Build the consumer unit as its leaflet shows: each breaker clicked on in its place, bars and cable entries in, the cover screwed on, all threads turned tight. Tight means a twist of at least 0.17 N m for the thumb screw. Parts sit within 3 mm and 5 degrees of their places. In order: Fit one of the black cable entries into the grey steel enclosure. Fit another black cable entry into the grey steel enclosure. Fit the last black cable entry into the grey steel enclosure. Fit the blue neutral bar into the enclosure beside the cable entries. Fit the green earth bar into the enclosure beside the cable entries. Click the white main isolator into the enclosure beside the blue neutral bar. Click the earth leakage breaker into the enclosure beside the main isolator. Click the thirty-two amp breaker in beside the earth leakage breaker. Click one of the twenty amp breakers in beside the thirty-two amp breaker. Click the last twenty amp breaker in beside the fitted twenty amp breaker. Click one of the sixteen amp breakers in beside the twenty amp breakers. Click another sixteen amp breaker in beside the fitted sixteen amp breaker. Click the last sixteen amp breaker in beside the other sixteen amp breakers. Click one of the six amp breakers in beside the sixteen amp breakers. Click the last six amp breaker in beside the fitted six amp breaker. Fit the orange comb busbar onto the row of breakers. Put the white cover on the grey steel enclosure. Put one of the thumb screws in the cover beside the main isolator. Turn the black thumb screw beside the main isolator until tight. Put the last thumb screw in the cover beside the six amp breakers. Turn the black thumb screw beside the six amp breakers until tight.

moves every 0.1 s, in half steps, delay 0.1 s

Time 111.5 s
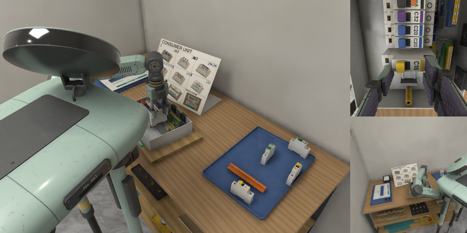C540 R479678473500600500584500554044e390629460

R500500500
R498510504
R497522506
R497526508
R497526506
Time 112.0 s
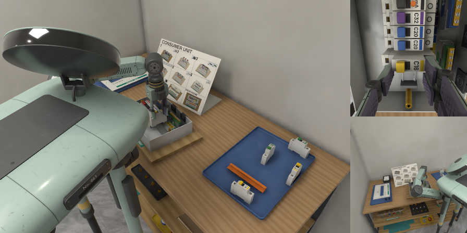C540 R478680473500600500584500554044e390630460

R498522504
R498518502
R500522500
R500526500
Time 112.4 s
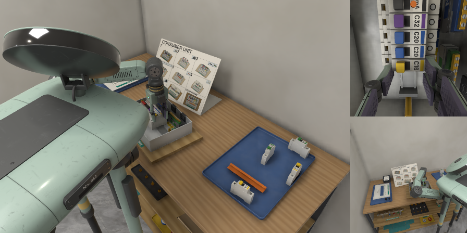C540 R478685474500600500584500554044e389632460

R500528500
R500524500
R500514500
R500502500
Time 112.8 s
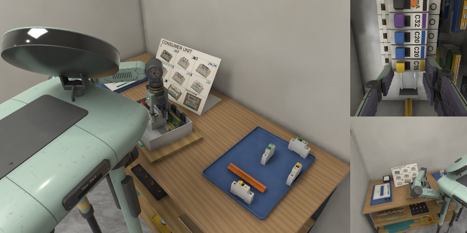C540 R478686474500600501584500554044e389632460

R500498500
hold
hold
R500500500498500500511
hold
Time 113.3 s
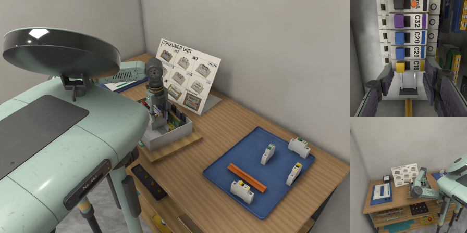C540 R478686474500600501584500554044e389632460

hold
hold
hold
hold
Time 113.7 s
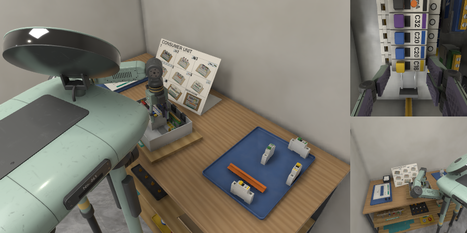C540 R478686474500600500584500554055e389632460

R502490498
R502476496
R518470478502508500513e515488508
R544476446502522500500e538504538
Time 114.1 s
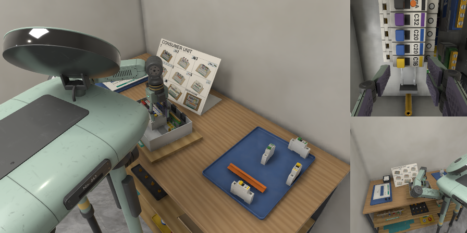C540 R479682473500600500585500553055e389631460

R565488420500532500500e564512559
R574496411498536500500e580496557
R576500405498538500500e598500561
R577500404500538500500e614502560
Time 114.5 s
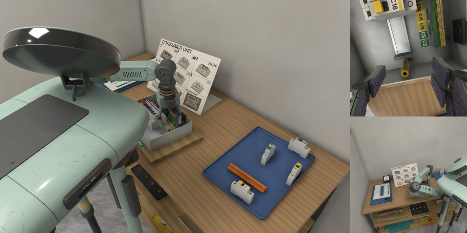C540 R493680456500600500595500531068e402631470

R576500405500538500500e623498551
R576500407498538500500e636504545
R579500404498538500500e644496529
R579500404498538500500e655508520
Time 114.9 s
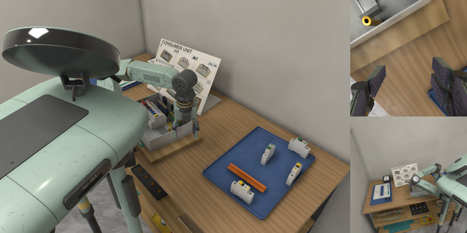C540 R509680435499600500600501503068e429631481

R576500405498538498500e652510504
R576500407498538498500e641496483
R576500407500538498500e644508473
R578500406500538498500e647520463
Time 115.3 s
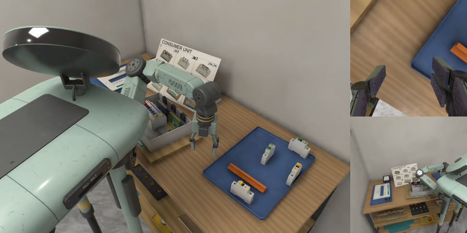C540 R526679415499600500597501474068e462630481

R578500406498538500500e632510450
R576500405498538500500e615498438
R578500406498538498500e606498429
R574500413500534498500e590500429
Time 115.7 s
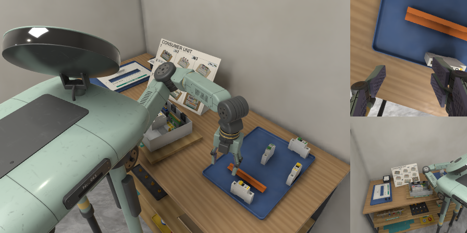C540 R543679393499600500585501447068e492632470

R559504432500528498500e569504441
R539510456498518498500e542508464
R520512480498510498500e520510486
R506508497
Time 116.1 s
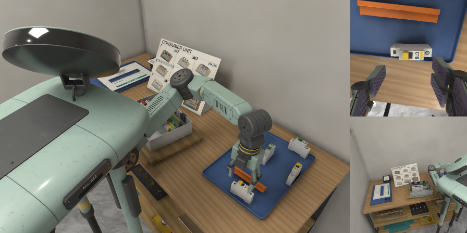C540 R554681380499600500574501433068e508633457

hold
hold
hold
R502512500500500498485
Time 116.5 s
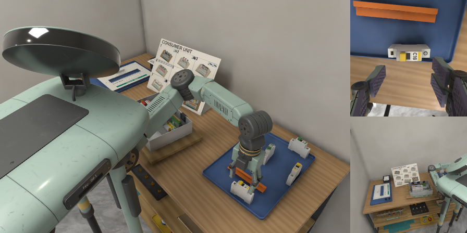C540 R554681380499600500574500432068e509634457

R502524500
R500534500
R500538502
R500534502
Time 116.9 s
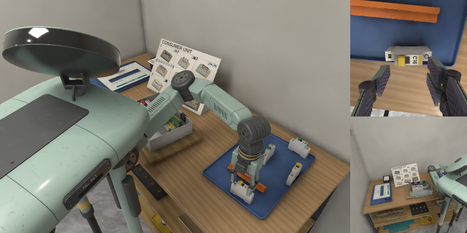C540 R554687380500600500574500432053e509635458

R500526500
R500514500
hold
hold
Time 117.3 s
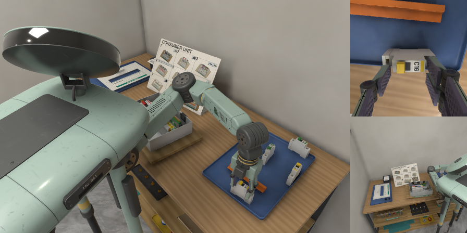C540 R554692380500600500574500432053e509638458

R500500500500500500489
hold
hold
hold
hold
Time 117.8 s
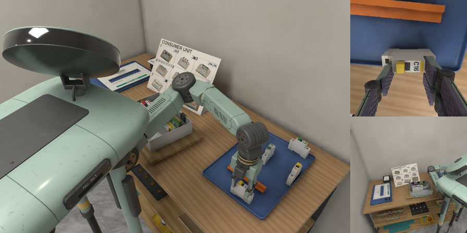C540 R554692380500600500574500432045e509638458

hold
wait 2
R500482500500500500490
R498460504500500500490
R484430514500498500490
